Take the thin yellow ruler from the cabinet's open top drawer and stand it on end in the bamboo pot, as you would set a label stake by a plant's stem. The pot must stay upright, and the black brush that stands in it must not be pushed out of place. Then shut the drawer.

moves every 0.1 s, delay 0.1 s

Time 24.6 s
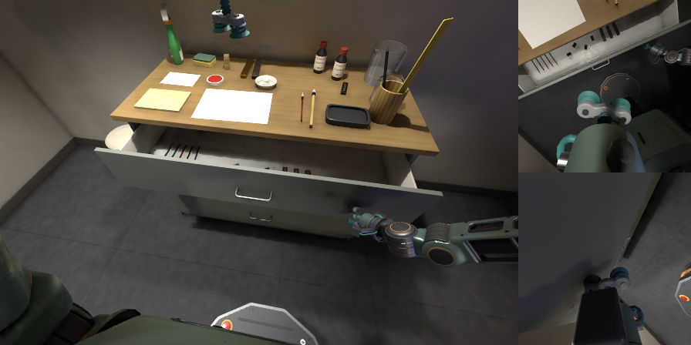C551 R580664343476563574520577440040e630566283 L489534353511599500567492426040e450492282

R506500546501508501500
R507500546501508500500
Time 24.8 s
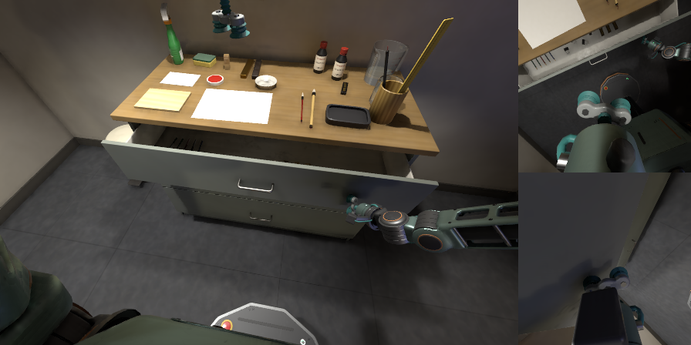C551 R581664352480563575516578439040e627566287 L489534353511599500567492426040e450492282

R507501546501508500500
R507501545501508500500
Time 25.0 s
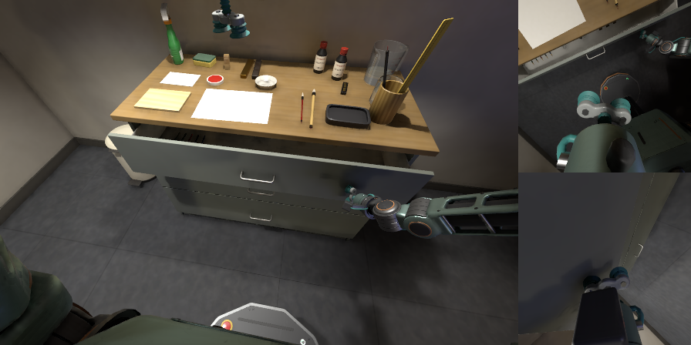C551 R583664362484562577512579439040e623567291 L489533353511599500567492426040e450492282

R506501539501506500500
R504500529501505500500
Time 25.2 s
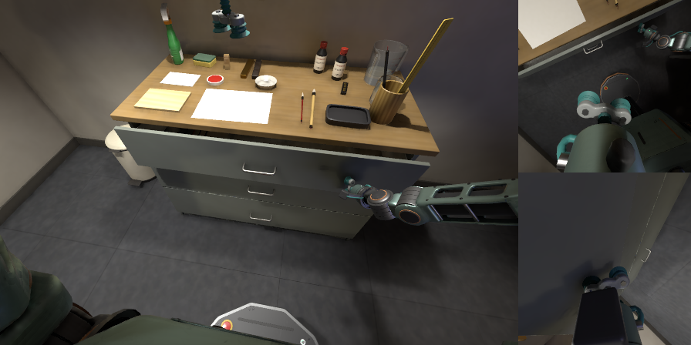C551 R584664371488561578509579440040e619569294 L489534353511599500567492426040e450492282

R503500516
R501500506
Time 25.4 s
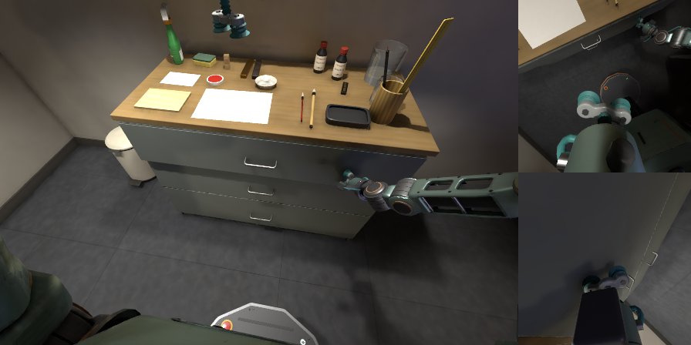C551 R585664377490561579507580440040e617570296 L489534353511599500567492426040e450492282

hold
hold
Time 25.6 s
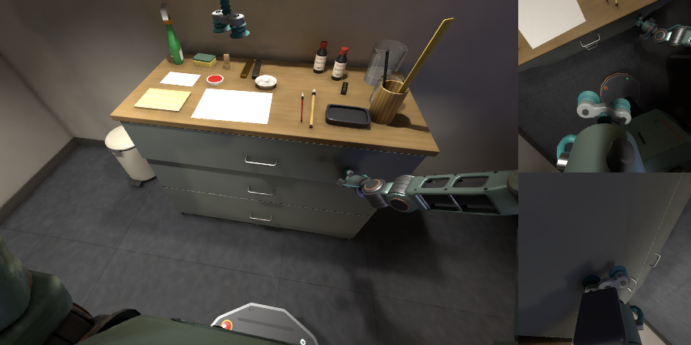C551 R585664377491560579507580440040e617570296 L489534353511599500567492426040e450492282

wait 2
R500500500
R500500502
R501500504
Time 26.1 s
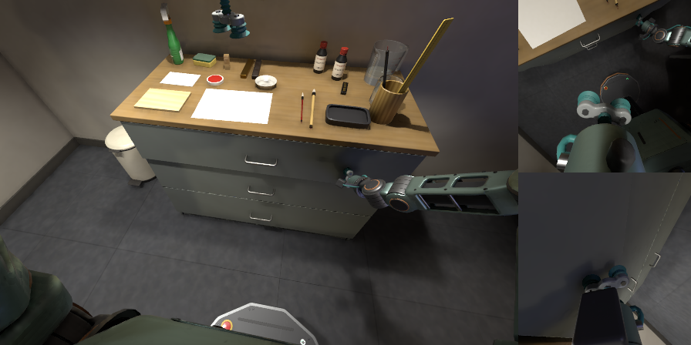C551 R585664377490561579507580440040e617570296 L489534353511599500567492426040e450492282

R501499505
R501499506
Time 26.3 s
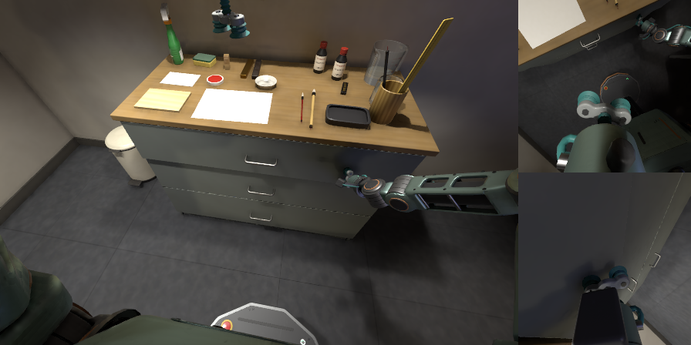C551 R585664378490561579507580440040e617570296 L489534353511599500567492426040e450492282

R501499506
R501499506
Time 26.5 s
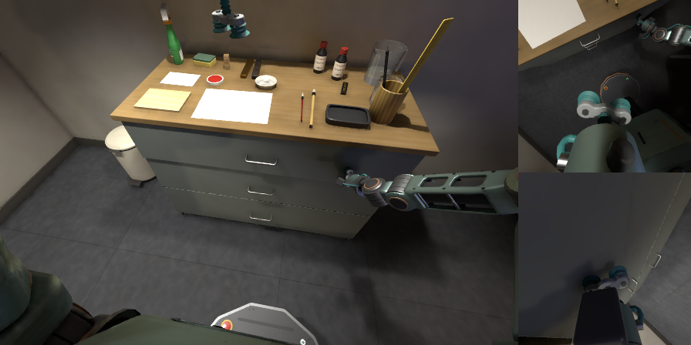C551 R586664379490561579507580440040e616570297 L489534353511599500567492426040e450492282

R501499506
R501500506
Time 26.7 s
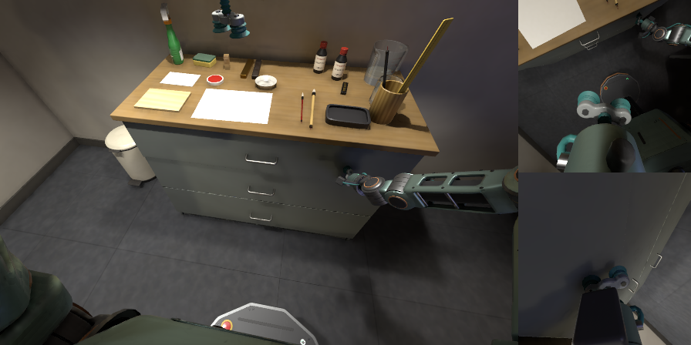C551 R586664380490561579507580440040e616571297 L489534353511599500567492426040e450492282

R501499506
R501499505
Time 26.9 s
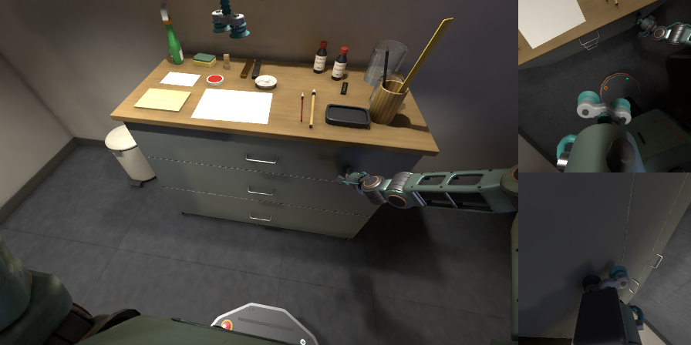C551 R586664381490561579507580440040e615571297 L489534353511599500567492426040e450492282

R501499506
R500499499
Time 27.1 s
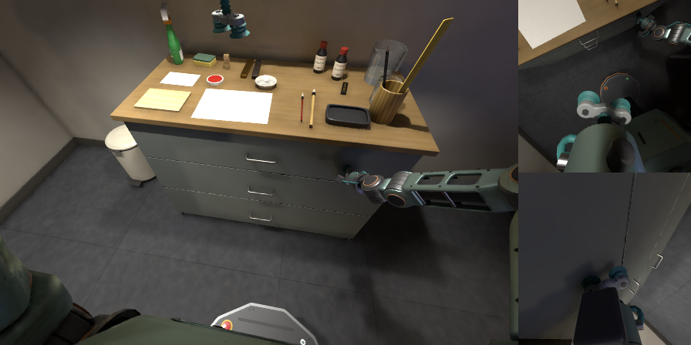C551 R586665382490561579507579440040e615571298 L489534353511599500567492426040e450492282

hold
hold
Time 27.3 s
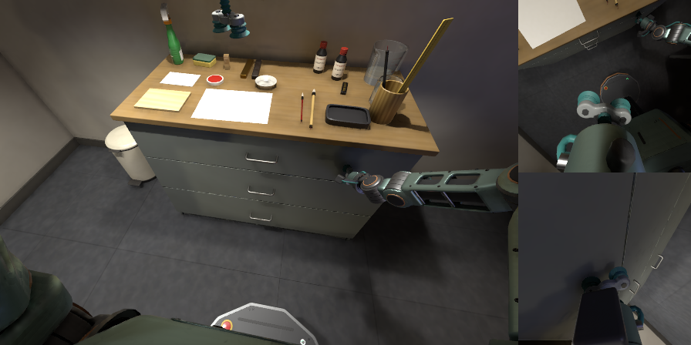C551 R586665381490560579507580440040e615571297 L489534353511599500567492426040e450492282

hold
hold
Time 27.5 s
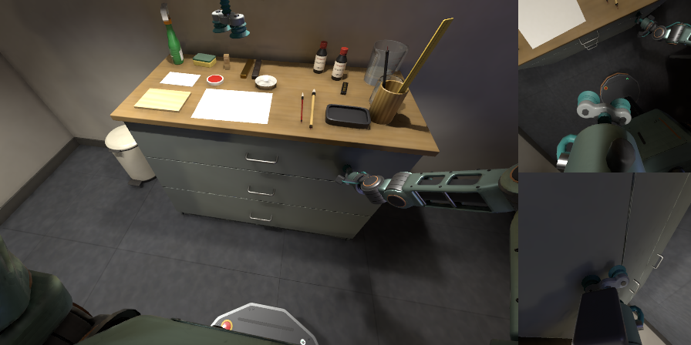C551 R586664381490560579507580440040e615571297 L489534353511599500567492426040e450492282

hold
R499495491
R497490480
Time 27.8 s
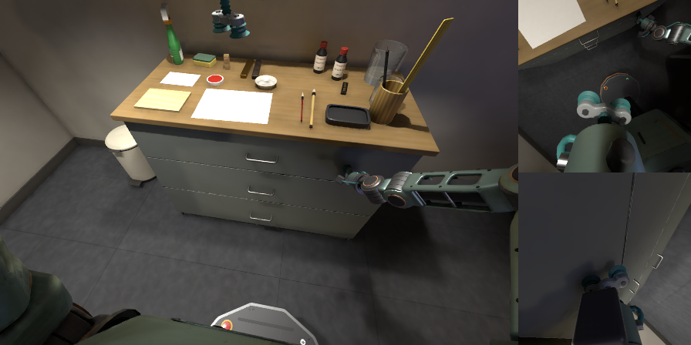C551 R586664380490560579507580440040e616570297 L489534353511599500567492426040e450492281

R496487470
R494485465
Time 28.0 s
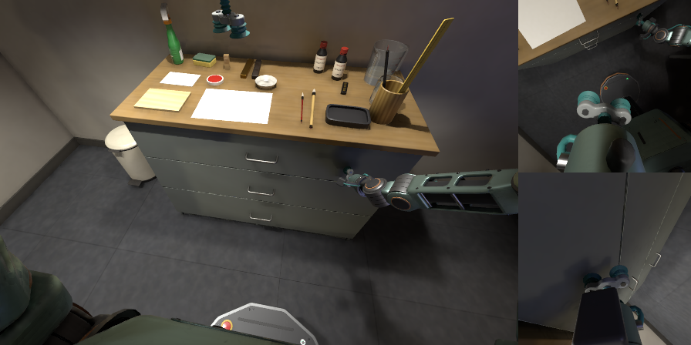C551 R585661374491560579507580440040e619567294 L489534353512599500567492426040e450492282

R494485463500500500500
R495486465
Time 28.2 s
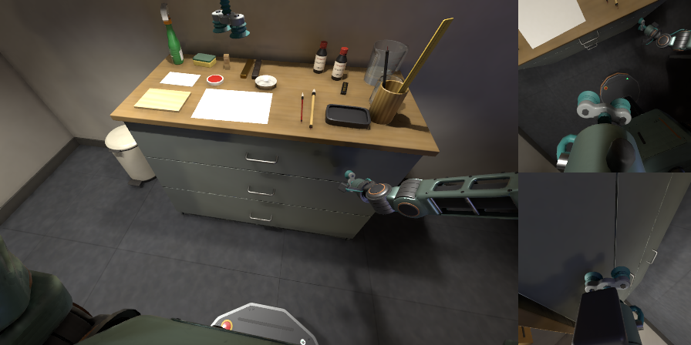C551 R583658366491560579507580440040e622563291 L489534353512599500567492426040e450492282

R495488471
R496491479
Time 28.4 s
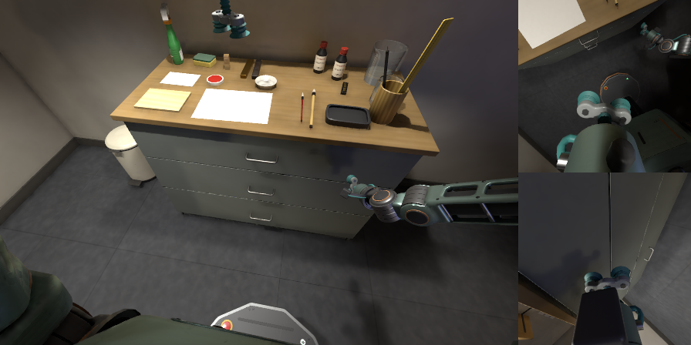C551 R582655360491560579507580440040e625561288 L489534353512599500567492426040e450492282

R498496488
hold
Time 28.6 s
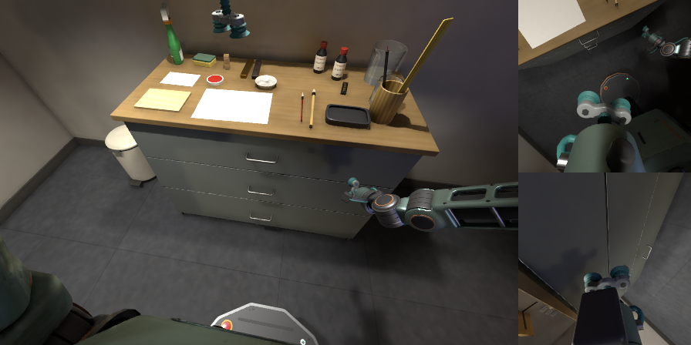C551 R582654357491560579507580440040e626560287 L489534353512599500567492426040e450492282

hold
hold
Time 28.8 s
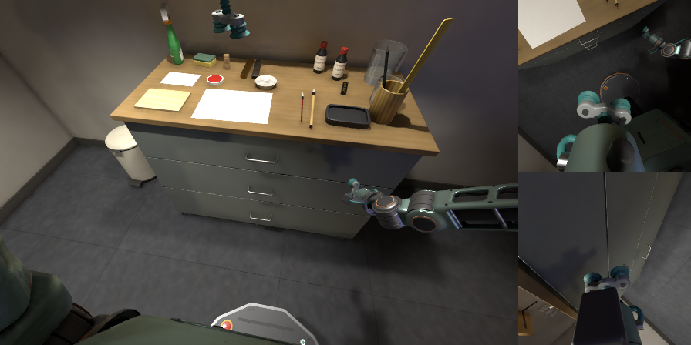C551 R582654356491560579507580440040e626560286 L489534353511599500567492426040e450492282

hold
hold
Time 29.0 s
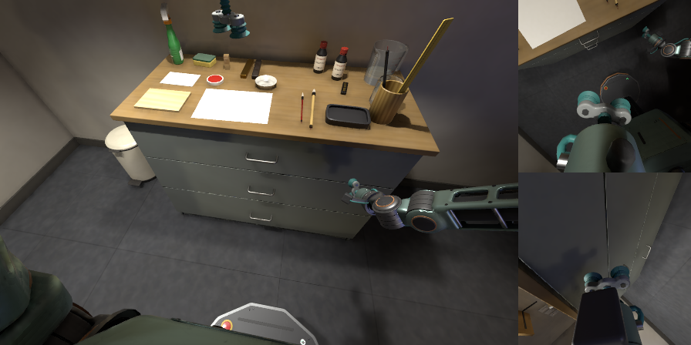C551 R582654357491560579507580440040e626560286 L489534353511599500567492426040e450492282

hold
hold
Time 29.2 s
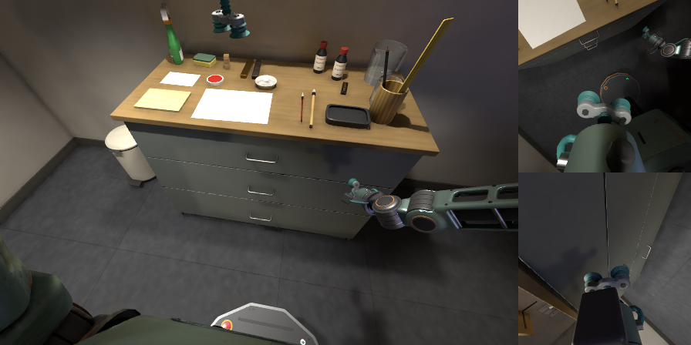C551 R582654357491561579507580440040e626560286 L489534353511599500567492426040e450492282

hold
hold
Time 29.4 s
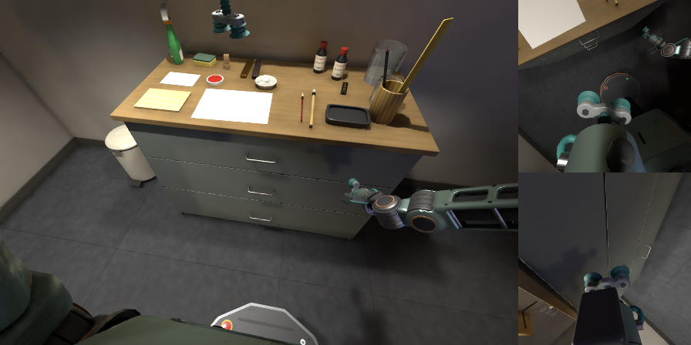C551 R582654357491561579507580440040e626560286 L489534353511599500567492426040e450492282

done
